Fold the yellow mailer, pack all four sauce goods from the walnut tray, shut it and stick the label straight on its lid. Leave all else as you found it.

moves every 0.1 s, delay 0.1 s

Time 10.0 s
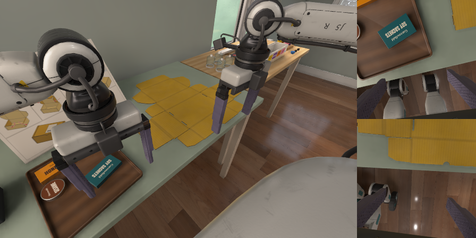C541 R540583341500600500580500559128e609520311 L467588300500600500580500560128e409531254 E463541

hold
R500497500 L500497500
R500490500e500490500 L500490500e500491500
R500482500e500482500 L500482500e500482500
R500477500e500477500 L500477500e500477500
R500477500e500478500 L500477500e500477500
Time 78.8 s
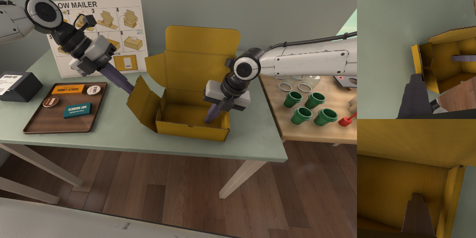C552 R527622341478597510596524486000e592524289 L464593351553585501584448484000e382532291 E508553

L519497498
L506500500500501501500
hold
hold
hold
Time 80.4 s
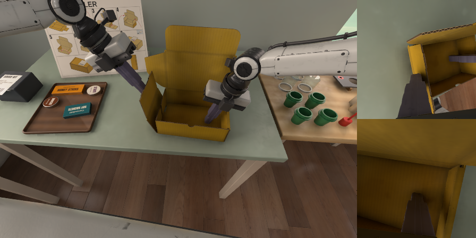C552 R527622341478597510596524486000e592524289 L473592349546589501587455482000e388528297 E508553

L515510500500500498540
L524513498499501495537
L528519497499501494500
L526522497499500495500
L521522497500499504500
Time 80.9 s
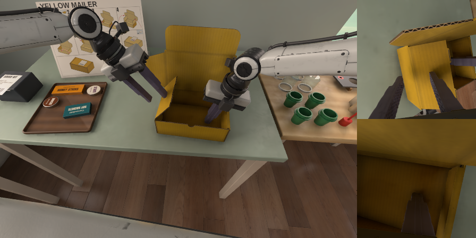C552 R527622341478597510596524486000e592524289 L485600348553585501583448482055e392533300 E508553

L517519498502499514500e528485518
L513518498503499521500
L506521499503498524500
L499527500504497525500
L493532501503497523500
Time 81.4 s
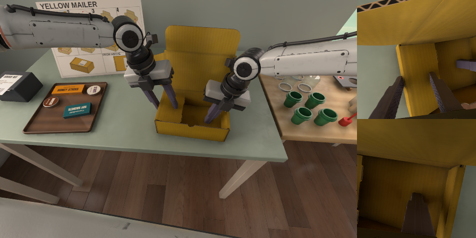C552 R527622341478597510596524486000e592524289 L490609347524597506596478483056e407526309 E508553

L487526503500498517500
L485517504498499511500
L489508503
hold
hold
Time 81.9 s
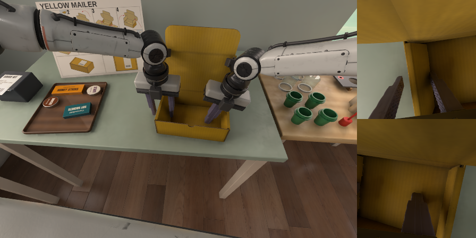C552 R527622341478597510596524486000e592524289 L485618347501600507599500485056e420526313 E508553

hold
L500501501500500501460
L500501501500500501460
L500501501500500500460
L499501501499500500460
L496502501499500501468
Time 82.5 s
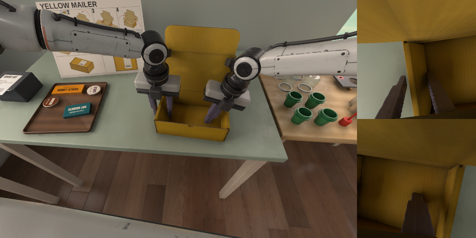C552 R527622341477597511596524486000e592524289 L486618347502600507599499485032e420526313 E508553

hold
hold
hold
hold
L504503500500500500497
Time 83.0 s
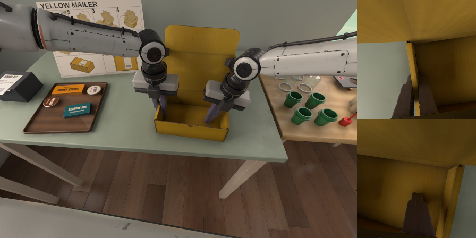C552 R527622341477597511596524486000e592524289 L484618348501600507599500485009e420526313 E508553

hold
L504505500
L504507500
L504509500
R500509499 L504511500
L504511500500500499508
hold
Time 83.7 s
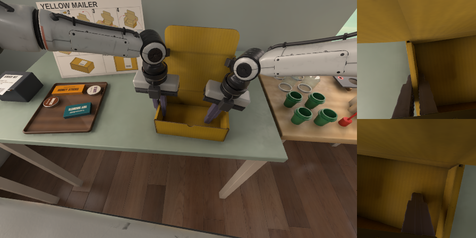C552 R527622342477597511596524486000e592524289 L484618348501600507599501485009e420526313 E508553

L504507500499500500508
hold
hold
L500501501
hold
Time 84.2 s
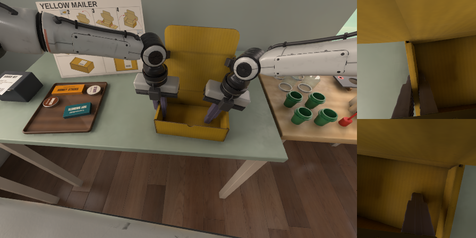C552 R527622341477597511596524486000e592524289 L484620348501600507599500485010e420527313 E508553

hold
L501501501
L501501501500500500519
hold
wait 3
L500499501
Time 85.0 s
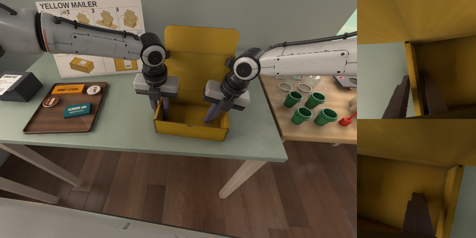C552 R527622341477597511596524486000e592524289 L484620348501600507599500484029e420527313 E508553

L501495500
L501481500
L501466501
L501458502
L500459500e496479494
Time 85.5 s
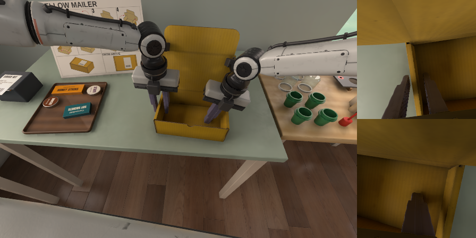C552 R527622341477597511596524486000e592524289 L485609348501600507599500485029e418521312 E508553

L493473501e493485494
L485492503e488495495
L487507504
L495512502
L499514501
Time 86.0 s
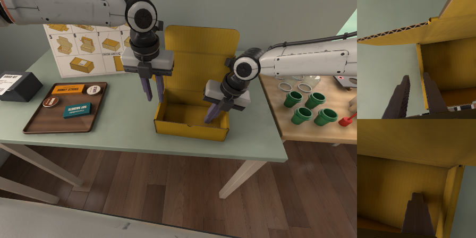C552 R527622341477597511596524486000e592524289 L481600348501600507599500485029e415518310 E508553

L500514501
L499514501
hold
hold
R500505499 L498511501500500501540
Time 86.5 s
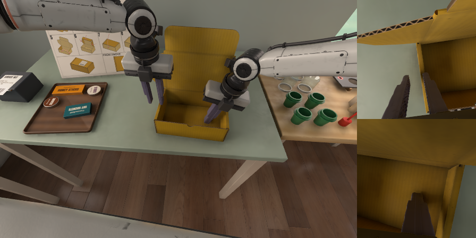C552 R527622342477597511596524486000e592524289 L481603349502600507599499484028e414520311 E508553

R500485499 L498504501500500501540
R500461499 L498495501500500502540
R500444501e506472490 L499486501501500502540
R502443499500498499500e505472489 L497480501501502500532
R512454495502489497500e511478486 L482484502501508499500
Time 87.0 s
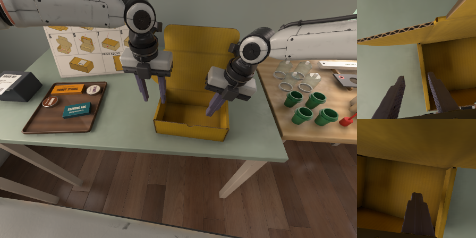C553 R527608341477597510596524486000e594517285 L480600348501600507599500484060e414518309 E508553

R523468491504480496500e519485483 L465491504501514499500
R530479488505474495500 L456496505502517499500
R533487487506472494500 L453498505502519499500e460505478
R533491487506471493500 L450498503502521499500e461506475
R533490488506471493500 L448498501502521499500e461509472
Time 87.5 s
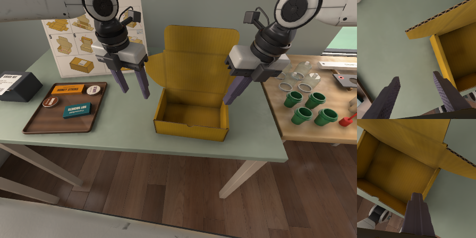C553 R541590335482598511595514529000e606510274 L459594351506599509590498456071e393519298 E508553

R533489487506471494500 L445497497502522498500e462511469
R534490487506471494500 L444496495501523498500e465512467
R533490488506471493500 L442495493502524499500e468511464
R533491488506471493500 L440494491502525499500
R533490488506471493500 L440494490502525499500
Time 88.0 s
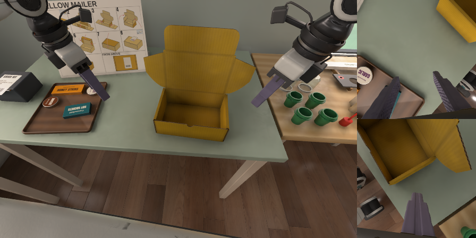C553 R557585329486598514570500571000e616511264 L432592349513599509567498426071e377524284 E508553

R533490488506471493500 L440494490502525499500
R533490487506471493500e517505472 L440494490502525498500
R530491488505474494500e515505473 L444495491502523498500
R518494493503484496500 L466497495502514500500
L489499499501505501500
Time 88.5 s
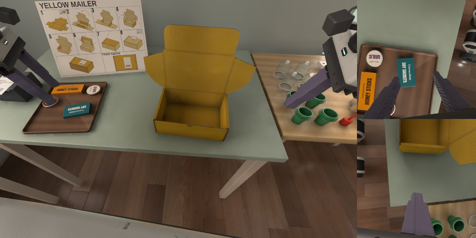C553 R575579322489598519523484596000e627514249 L400589344521598505527499404071e368530268 E508553

R501501501
R500501501500500500500
R500500500
hold
hold
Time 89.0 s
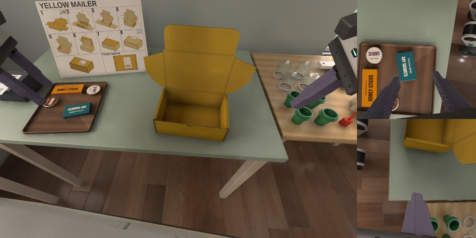C553 R576579322490598519518483597000e627515247 L397589343520598505523500403071e367531267 E508553

hold
L500500499
R500499499 L500499499
hold
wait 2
B504500500
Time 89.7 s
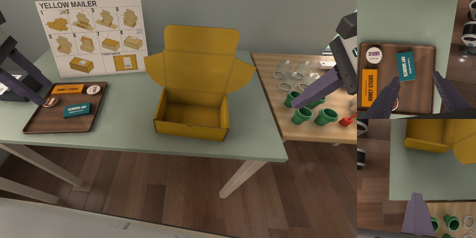C553 R576579321490598519518483597000e627515247 L397588343520598505523500403071e367531267 E508553

B514500500
B524500500
B524500500
B514500500
hold
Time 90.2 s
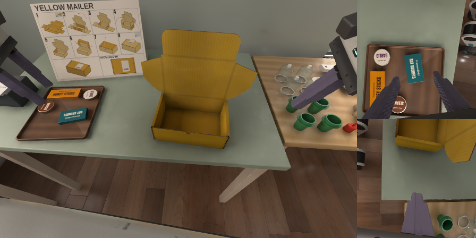C553 R576579321490598519518483597000e627515246 L397588343520598505523500403071e367531266 E508553

hold
hold
hold
hold
hold
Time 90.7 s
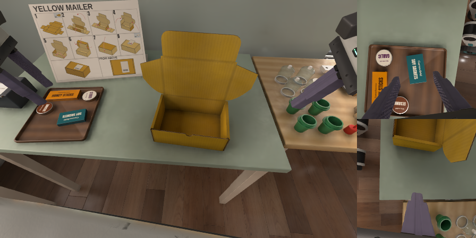C553 R576579321490598519518483597000e627515247 L397588343520598505523500403071e367531267 E508553

L501518501500500500497
L503537502
L503545502
L503543502
L504541502
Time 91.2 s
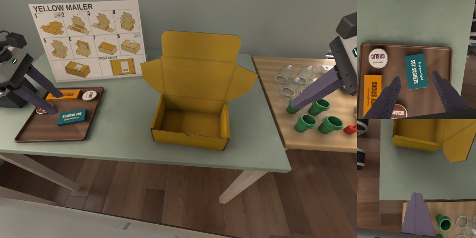C553 R576579321490598519518483597000e627515247 L398606344520598505523500403068e367533268 E508553

L504537502
L504531501
L504524501
L503513501
hold
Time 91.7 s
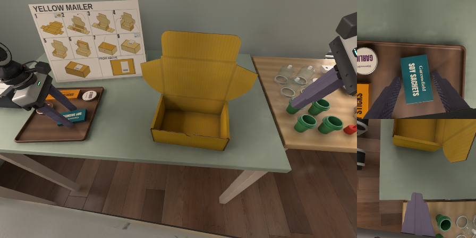C553 R576579321490598519518483597000e627515247 L400621345520598505523500403068e369536271 E508553

hold
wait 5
L500500499500500500496
hold
hold
hold
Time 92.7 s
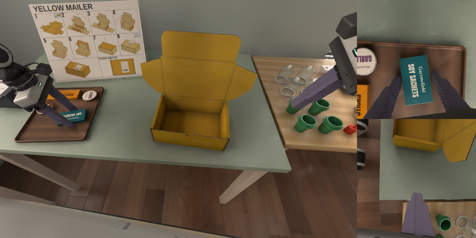C553 R576579321490598519518483597000e627515247 L400620344520598505523500403068e368536270 E508553

hold
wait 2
L500500500500500500496
hold
L500500500500500500496
hold
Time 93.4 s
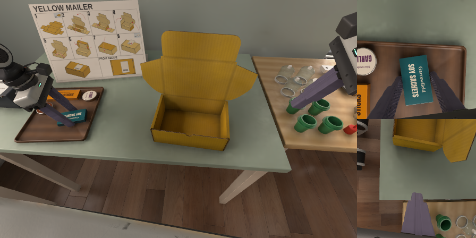C553 R576579321490598519518483597000e627515247 L400620344520598505523500403059e368536270 E508553

L500500500500500500496
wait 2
L500484500
L501458500e498491494
L512444500500494500500e499488495
L531449499500486500500
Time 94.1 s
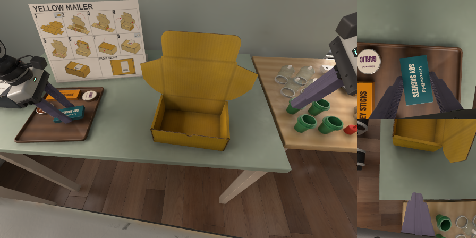C553 R576579321490598519518483597000e627515247 L401609344520598506524501403055e368533268 E508553

L549465499499479500500
L562481499499473499500
L568492499500470499500
L569496498500470499500e519485531
L570496497500472499500e526481537
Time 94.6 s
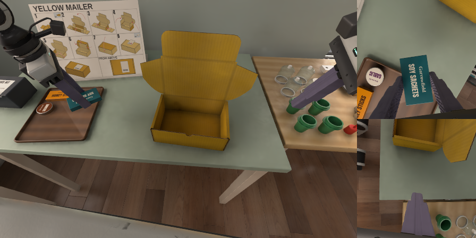C553 R576578321490598519518483597000e627515247 L427595344516598513560501420055e371529275 E508553

L570496496500475499500e534482541
L570498494500479499500e541483542
L570499493500483499500e547484541
L570499493500486499500e552486538
L570500492500488498500e558490534
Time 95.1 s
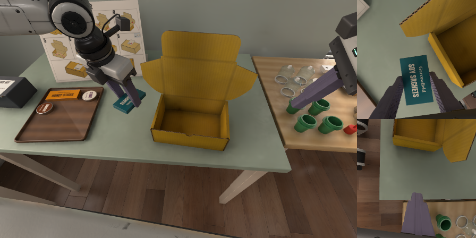C553 R576579321490598519518483597000e627515247 L469594341508598519589501455055e398518301 E508553

L570501491500488499500e562491529
L570500492500488499500e566491523
L571499492500489499500
L570500492500489499500
L560511492500491499500
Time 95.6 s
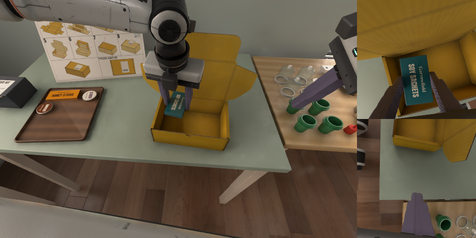C553 R576579321490598519518483597000e627515247 L507594336504598520597501475055e435515312 E508553

L543528495501494499500e545514503
L523544498501496499500e528520503
L508551500e513526504
L501547501e505524503
L499535501
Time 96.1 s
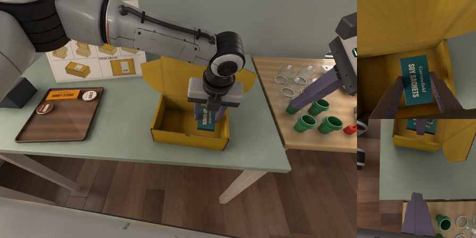C553 R576579321490598519518483597000e627515247 L523614333503598521599500484055e450526314 E508553

L499520501
hold
L499501500
hold
hold
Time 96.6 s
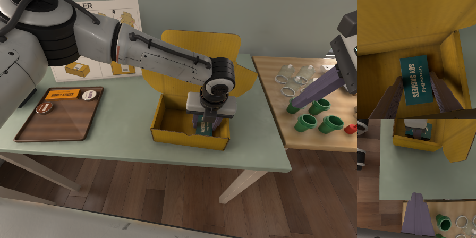C553 R576578321490598519518483597000e627514247 L523620334503598521599500484055e451528314 E508553

L500500500500500500517
hold
hold
hold
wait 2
L500485500
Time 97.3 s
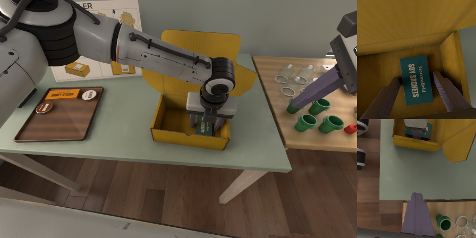C553 R576578321490598519518483597000e627514247 L523620334503598521599500484072e451528314 E508553

L500459500
L493443501500499500500e487469497
L483443502500496500500e479466495
L466459504499491500500
L446481506499487500500
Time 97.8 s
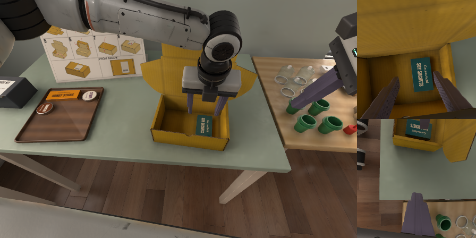C553 R576579321490598519518483597000e627515247 L518598334503598521599499488072e445517313 E508553

L433495508500484500500e445493494
L429499509500483501500e444496490
L430499509499482501500e446498486
L430500509499482501500e447500482
L430500509500482501500e449502478
